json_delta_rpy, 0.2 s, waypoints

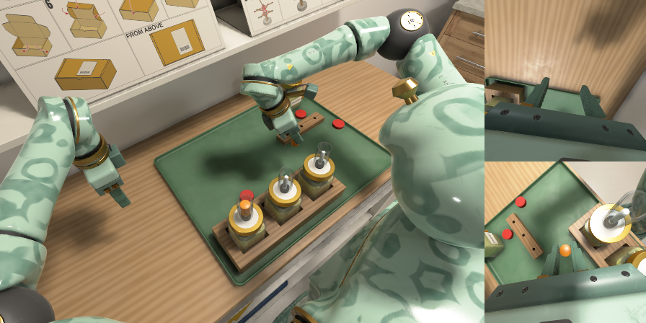R 444 -122 158, -22 -44 -87, -89 46 0, 21. L 552 319 179, 0 1 -100, 100 -1 0, 60. Base. Camera 135 260 662, 51 -34 -79, -59 -80 -4

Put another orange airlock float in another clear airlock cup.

{"right": {"position": {"x": -18.6, "y": 23.1, "z": 28.8}, "rotation": {"roll": 0.1, "pitch": 0.5, "yaw": -9.4}, "grip": 0.17}, "left": {"position": {"x": -0.2, "y": 0.1, "z": 0.1}}}
